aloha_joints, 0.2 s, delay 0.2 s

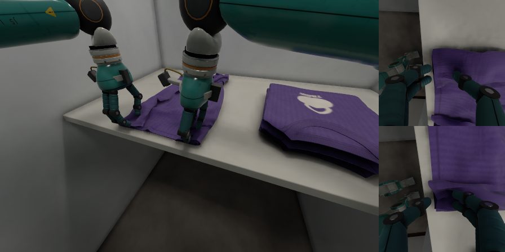R joints 72 19 -62 88 61 -90 88, 438 53 39, 8 9 -99, 98 -21 6, 38, tips 0 -28 146, 12 27 147, -12 27 147. L joints 54 51 -42 92 -109 94 31, 477 245 34, -3 -8 -100, 98 -20 -2, 38, tips 0 28 146, 12 -27 147, -12 -27 147. Torso joints 479. Base. Head 10 38. Camera 193 15 246, 78 14 -62, 17 -99 0
[0.935, 0.897, -0.735, 1.611, -1.906, 1.633, 0.544, 0.30, 0.000, 0.028, 0.146, 0.012, -0.027, 0.147, -0.012, -0.027, 0.147, 1.255, 0.340, -1.080, 1.540, 1.061, -1.575, 1.542, 0.30, 0.000, -0.028, 0.146, 0.012, 0.027, 0.147, -0.012, 0.027, 0.147, 0.479, 0.000, 0.000, 0.000, 0.173, 0.665]

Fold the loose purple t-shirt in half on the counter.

[0.927, 0.891, -0.742, 1.601, -1.916, 1.620, 0.537, 0.30, 0.000, 0.027, 0.146, 0.012, -0.027, 0.147, -0.012, -0.027, 0.147, 1.255, 0.340, -1.080, 1.540, 1.062, -1.575, 1.542, 0.30, 0.000, -0.028, 0.146, 0.012, 0.026, 0.147, -0.012, 0.027, 0.147, 0.479, 0.000, 0.000, 0.000, 0.173, 0.665]
